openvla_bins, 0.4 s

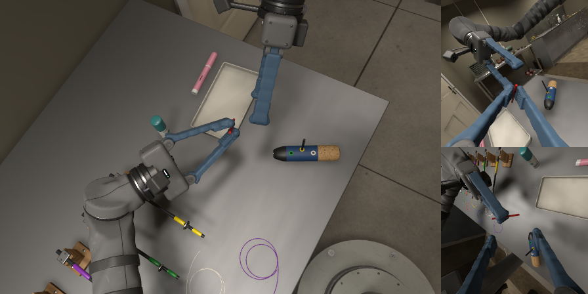R 73 -79 611, -13 81 58, 11 -57 82, 81. L 16 -34 620, 83 -53 15, 47 83 31, 3. Camera 1579, -15 -34 -93

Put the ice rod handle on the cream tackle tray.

151 158 144 213 123 117 107 97 114 123 39 132 121 0
